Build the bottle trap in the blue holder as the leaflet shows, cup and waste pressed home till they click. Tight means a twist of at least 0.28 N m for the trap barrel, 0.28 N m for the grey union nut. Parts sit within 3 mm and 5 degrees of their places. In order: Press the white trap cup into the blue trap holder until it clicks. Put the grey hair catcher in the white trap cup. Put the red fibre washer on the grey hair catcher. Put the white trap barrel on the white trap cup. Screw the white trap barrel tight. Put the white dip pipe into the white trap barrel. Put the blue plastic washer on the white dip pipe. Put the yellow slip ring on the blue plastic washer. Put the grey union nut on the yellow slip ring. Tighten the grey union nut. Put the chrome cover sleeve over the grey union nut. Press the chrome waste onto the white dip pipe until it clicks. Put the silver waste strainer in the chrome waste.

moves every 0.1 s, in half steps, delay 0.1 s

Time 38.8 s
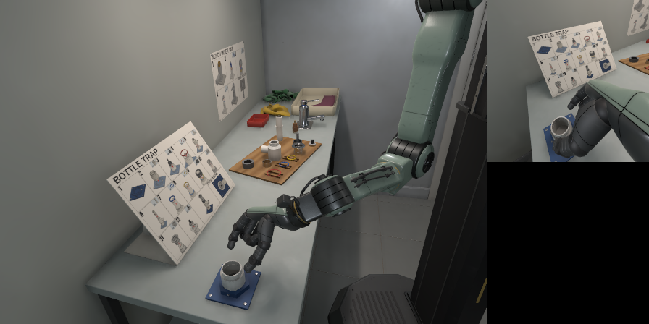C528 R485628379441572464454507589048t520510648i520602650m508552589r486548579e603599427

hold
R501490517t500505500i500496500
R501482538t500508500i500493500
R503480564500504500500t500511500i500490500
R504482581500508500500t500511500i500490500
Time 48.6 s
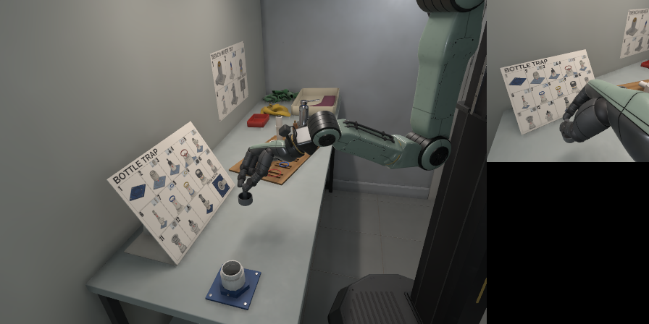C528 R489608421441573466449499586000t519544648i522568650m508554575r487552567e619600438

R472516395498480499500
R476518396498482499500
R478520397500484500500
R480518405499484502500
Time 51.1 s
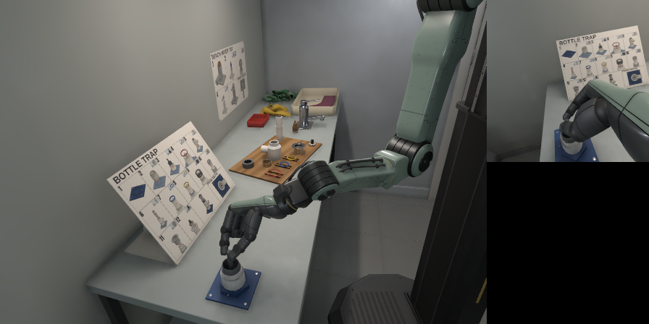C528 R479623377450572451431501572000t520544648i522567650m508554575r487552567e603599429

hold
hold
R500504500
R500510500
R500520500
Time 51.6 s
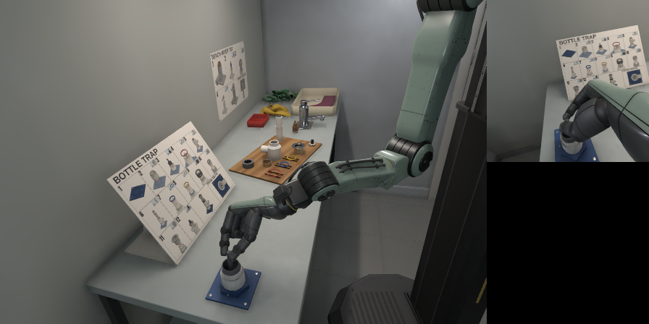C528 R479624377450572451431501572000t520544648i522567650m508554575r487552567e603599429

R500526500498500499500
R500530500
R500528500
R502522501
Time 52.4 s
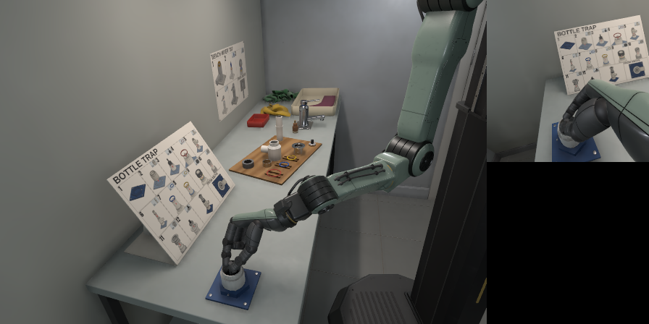C528 R479632377451572451431502572000t520544648i522567650m508554575r487552567e604599430

R501500498t501504499i501496499
Rt500499500i500501500
R500498500
R505488504t500499500
R508476509i500501500
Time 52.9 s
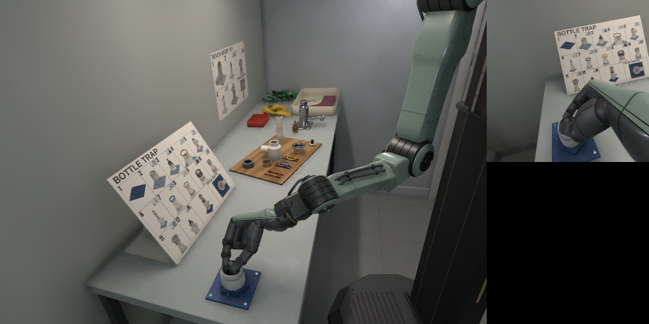C528 R480632377451572451431502572001t520542649i522569650m508554575r487552567e604599430

R513466512t500497500i499503500
R515462513t500493500i499508500m500498503r500499503
R510472509t500492500i499508500m500500505r500499506
R503486503t500495500m500499509r500499506
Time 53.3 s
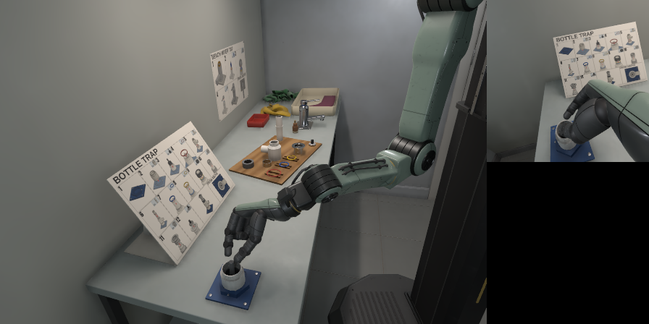C528 R482625379451572451431502572006t520539649i521573650m508554576r487551568e607599431

Rm500499508r500499507
R500500500m500501505r500499506
Rm500500503r500499504
Rm500500503r500499502
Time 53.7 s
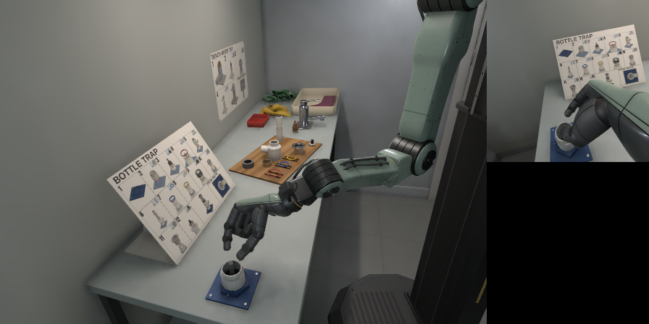C528 R483624379451572451431502572013t520534649i521579650m508553586r487549577e607599432

Rm500500502
Rt500495501i500507501m499500505
Rt499481503i501520503m498505526
Rt500469502i504534501m497530551
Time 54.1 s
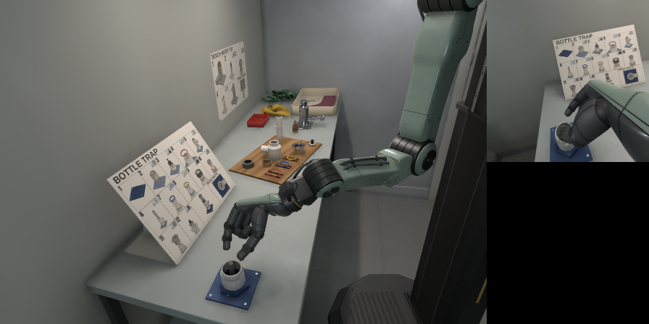C528 R483624379451572451431502572019t519530649i521584651m508552592r487548579e607599432

Rt501465499i508535498m500560552
Rt501472496i506523496m502559530
Ri506511497m502540507
Ri503504499m501519500
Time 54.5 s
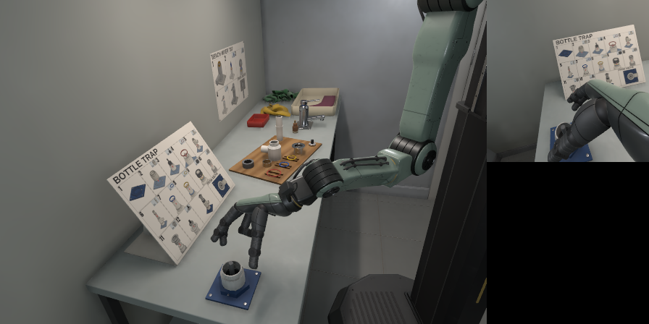C528 R483624379451572451431502572109t520490648i528623650m508613650r487548579e607599432

hold
R501500504t500502500i500495501m500496500
R506500521t500505501i500491501m500490500
R511502543502498501500t499508501i500490500m500488500
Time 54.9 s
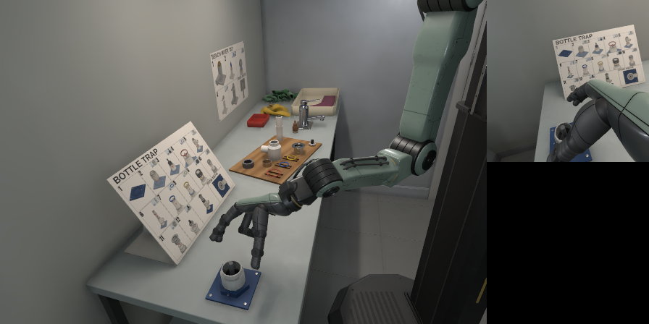C528 R483624380451572451431502572113t520489648i530621650m508621650r487548579e607599432

R516504568505490497500t499510501i500491500m500489500
R520504584507480492500t500511500i500490500m500490500
R520504588509476490500t500510500i500490500m500495500
R519504586511476491500t500510500i500496500m500495500
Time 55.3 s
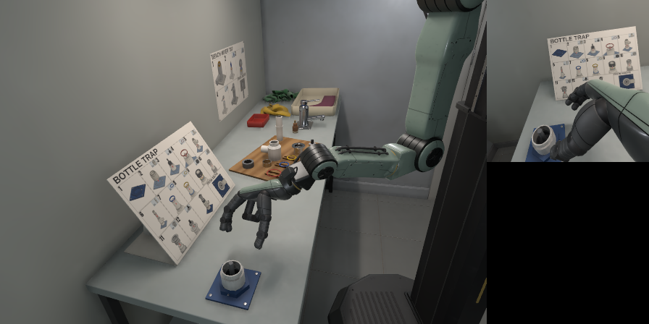C528 R487625396459576449423502564086t520502649i530607650m508607650r487548579e614600436

R520506584513476492500t500505500i500496500m500495500
R518504581514474494500t500504500
R518506581515472492500t500503500i500498500m500499500
R520506584517470493500t500511500i500495500m500495500r500500498
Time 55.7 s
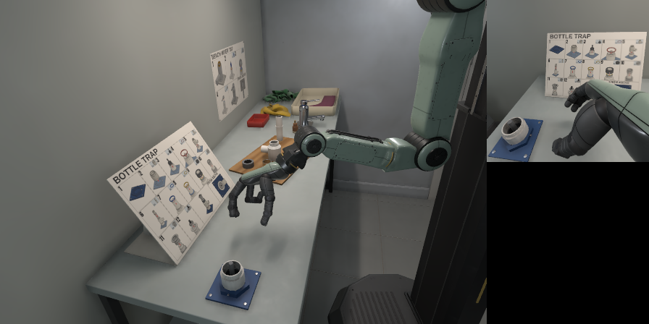C528 R492626414474582450412501548074t520509649i530602650m508602650r487548579e619600437

R519506586517470493500t500499500i501500500m501500500r500500501
R519506586519468493500t500498500i500501500m500501500r500500501
R519506586520466496500i500502500m500502500
R521508586520468496500
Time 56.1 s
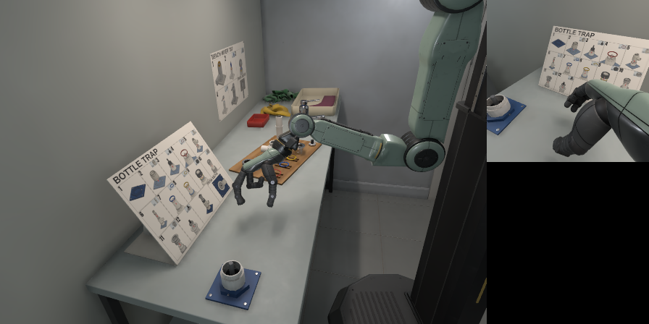C528 R497628434489589457403500525071t519511649i531601650m508602650r487548580e616600437

R521508586520468496500
R521506586520466496500
R521508586521466498500
R521508586521468500500
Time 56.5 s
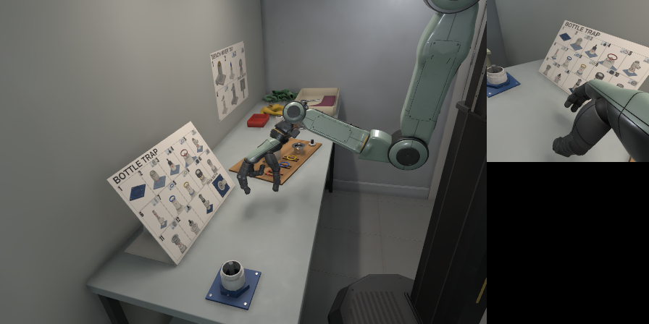C528 R502630454500595469400500500072t519511649i531602650m508602650r487548580e608600440

R523508587521468500500
R524508589520468502500
R525510592520466504500
R528512597518466504500
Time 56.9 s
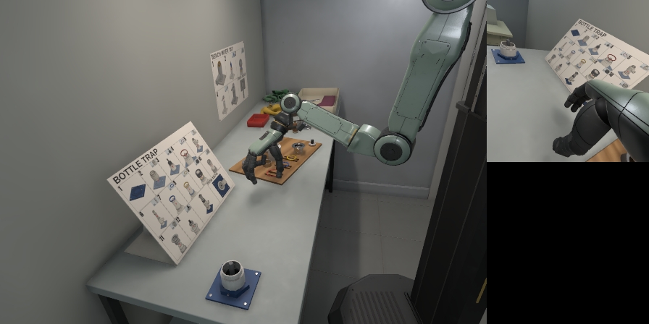C528 R508632474503599484403499475072t519511649i531602650m508602650r487548580e602599446

R527514599517468505500
R525514592517474505500
R523514581513478504500
R518512562510484503500
